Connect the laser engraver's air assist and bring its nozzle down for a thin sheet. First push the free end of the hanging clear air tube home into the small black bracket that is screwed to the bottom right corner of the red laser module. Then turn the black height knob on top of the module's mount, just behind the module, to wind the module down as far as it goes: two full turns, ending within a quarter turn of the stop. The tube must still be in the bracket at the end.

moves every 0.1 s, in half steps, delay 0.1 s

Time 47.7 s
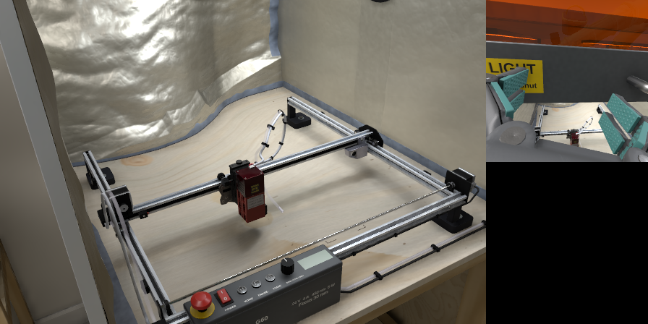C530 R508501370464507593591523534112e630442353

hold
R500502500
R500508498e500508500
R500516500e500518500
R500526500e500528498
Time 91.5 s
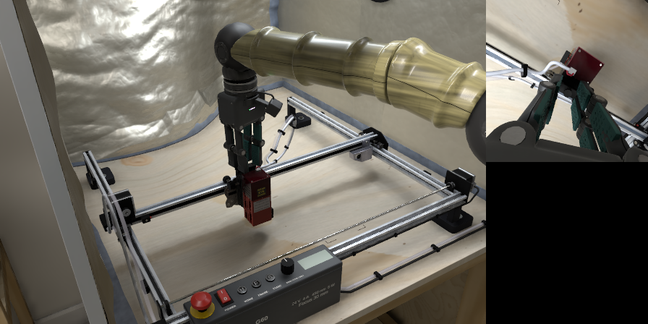C530 R497619459500600500426500433027e579563371

R500504498
hold
hold
hold
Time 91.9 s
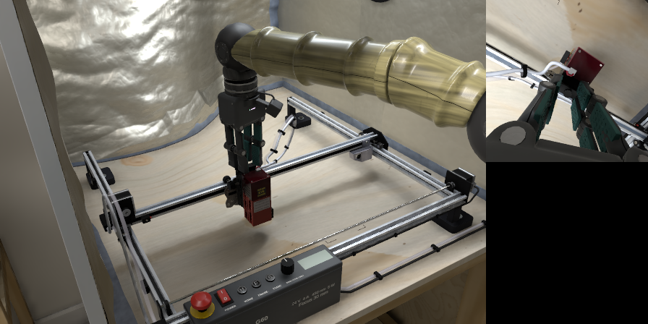C530 R497619459500600500426499433027e579563371

R500504500500498498474
hold
hold
hold
hold
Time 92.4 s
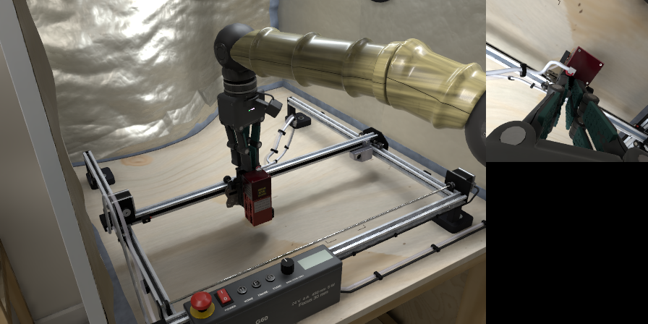C530 R496619459500600500427500432009e578563371

hold
hold
R500500500500516500500
R500498500500536500500
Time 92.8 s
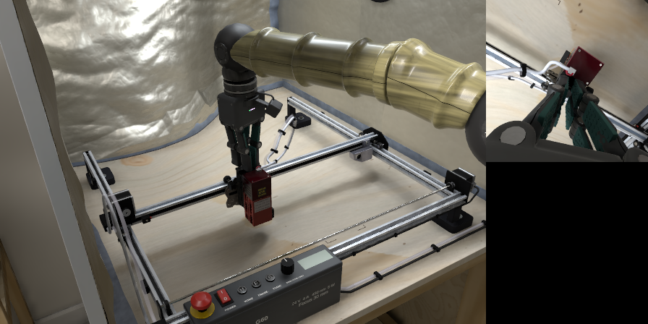C530 R497619459500600500426500433009e578563371

R500496500502566500500
R500496500502590500500
R500496500502600498500
R500496500500604498500
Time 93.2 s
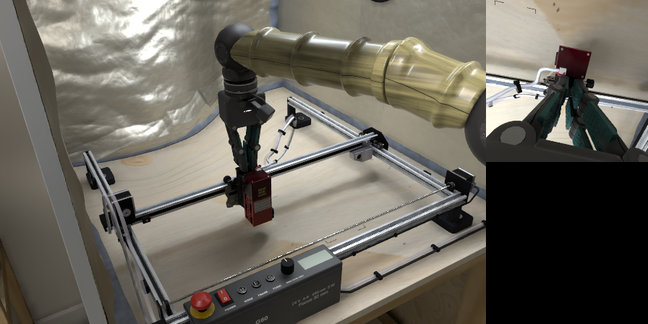C530 R496619459500600500402500481009e577563369

R500498502502606500500
R500498500502604500500
R500498500502604498500
R500498500502606498500
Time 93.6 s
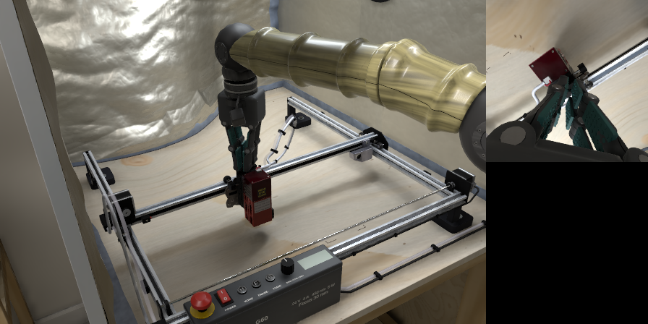C530 R496619459500600500417500556009e575563367

R500498500502606498500
R500498500500604498500
R500498500500604498500
R502498500502604498500
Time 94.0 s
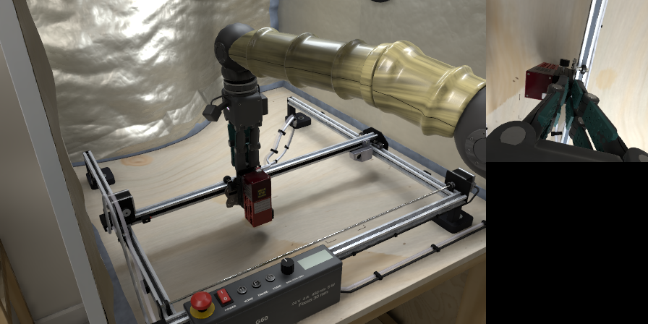C530 R496619459500600499482501598009e572563366

R502498500502584498500
R500498500502542498500
hold
R500498500500502500500
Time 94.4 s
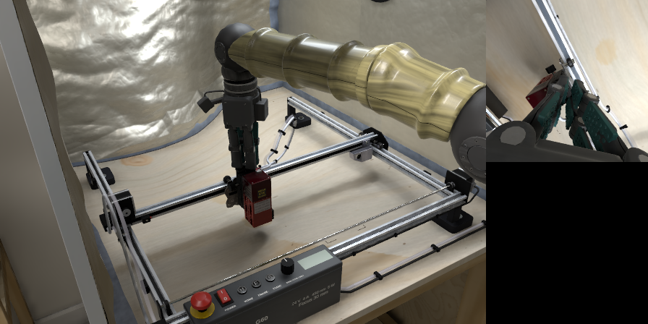C530 R496619459500600500530500596009e571563365

hold
hold
R500498500500500500517
hold
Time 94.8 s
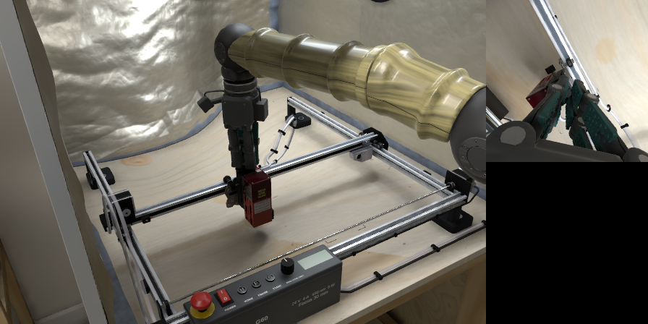C530 R496619459500600500530500595009e571563365

hold
hold
R500500500
hold
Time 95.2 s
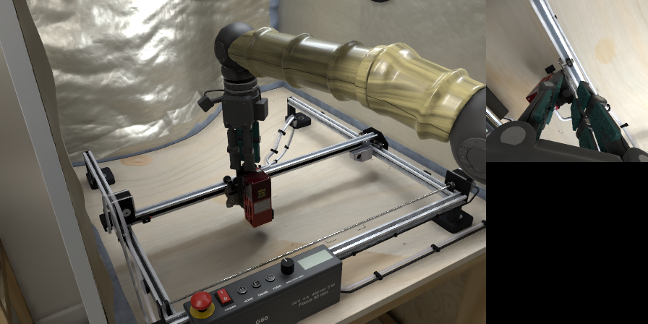C530 R496619459500600500530500595026e571563365

hold
hold
hold
R498500498
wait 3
R500496500500484500500
